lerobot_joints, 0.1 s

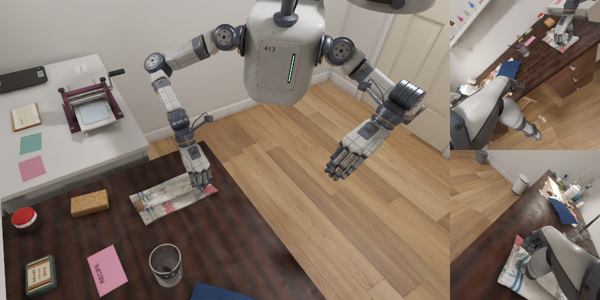R joints 27 65 -50 112 68 -44 -10, 396 -182 32, 0 1 -100, 68 74 1, 32, tips 15 23 124, 21 70 125, 4 70 125, -12 66 121, -28 69 110. L joints 31 59 -4 116 85 -92 -12, 398 240 236, 0 1 -100, -69 72 1, 96, tips 15 12 123, 21 -106 124, 4 -106 125, -13 -107 122, -28 -104 102. Torso joints 545. Camera 1009 53 826, -69 -17 -71, -25 97 1
{"right_j1.pos": 26.9, "right_j2.pos": 64.9, "right_j3.pos": -49.7, "right_j4.pos": 111.9, "right_j5.pos": 68.0, "right_j6.pos": -43.7, "right_j7.pos": -10.3, "right_grip.pos": 33, "right_thumb_x.pos": 15.1, "right_thumb_y.pos": 23.5, "right_thumb_z.pos": 124.0, "right_index_x.pos": 21.4, "right_index_y.pos": 70.3, "right_index_z.pos": 124.7, "right_middle_x.pos": 3.8, "right_middle_y.pos": 69.7, "right_middle_z.pos": 125.1, "right_ring_x.pos": -12.5, "right_ring_y.pos": 66.5, "right_ring_z.pos": 121.4, "right_little_x.pos": -28.4, "right_little_y.pos": 69.1, "right_little_z.pos": 109.8, "left_j1.pos": 30.9, "left_j2.pos": 58.9, "left_j3.pos": -3.6, "left_j4.pos": 116.5, "left_j5.pos": 84.7, "left_j6.pos": -92.2, "left_j7.pos": -11.6, "left_grip.pos": 100, "left_thumb_x.pos": 15.0, "left_thumb_y.pos": 12.0, "left_thumb_z.pos": 123.1, "left_index_x.pos": 21.1, "left_index_y.pos": -105.7, "left_index_z.pos": 124.2, "left_middle_x.pos": 4.0, "left_middle_y.pos": -106.2, "left_middle_z.pos": 125.3, "left_ring_x.pos": -12.5, "left_ring_y.pos": -106.9, "left_ring_z.pos": 121.5, "left_little_x.pos": -28.1, "left_little_y.pos": -104.4, "left_little_z.pos": 102.2, "t1.pos": 545.3}

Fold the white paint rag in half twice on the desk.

{"right_j1.pos": 27.0, "right_j2.pos": 65.0, "right_j3.pos": -49.6, "right_j4.pos": 112.0, "right_j5.pos": 68.2, "right_j6.pos": -43.8, "right_j7.pos": -10.4, "right_grip.pos": 32, "right_thumb_x.pos": 15.3, "right_thumb_y.pos": 23.8, "right_thumb_z.pos": 124.0, "right_index_x.pos": 21.3, "right_index_y.pos": 69.9, "right_index_z.pos": 125.0, "right_middle_x.pos": 3.8, "right_middle_y.pos": 70.5, "right_middle_z.pos": 125.1, "right_ring_x.pos": -12.8, "right_ring_y.pos": 70.2, "right_ring_z.pos": 122.0, "right_little_x.pos": -27.3, "right_little_y.pos": 71.9, "right_little_z.pos": 108.9, "left_j1.pos": 30.9, "left_j2.pos": 58.9, "left_j3.pos": -3.6, "left_j4.pos": 116.5, "left_j5.pos": 84.7, "left_j6.pos": -92.2, "left_j7.pos": -11.6, "left_grip.pos": 100, "left_thumb_x.pos": 15.0, "left_thumb_y.pos": 12.0, "left_thumb_z.pos": 123.1, "left_index_x.pos": 21.1, "left_index_y.pos": -105.6, "left_index_z.pos": 124.2, "left_middle_x.pos": 4.0, "left_middle_y.pos": -106.2, "left_middle_z.pos": 125.3, "left_ring_x.pos": -12.6, "left_ring_y.pos": -106.9, "left_ring_z.pos": 121.5, "left_little_x.pos": -28.2, "left_little_y.pos": -104.4, "left_little_z.pos": 102.2, "t1.pos": 545.3}
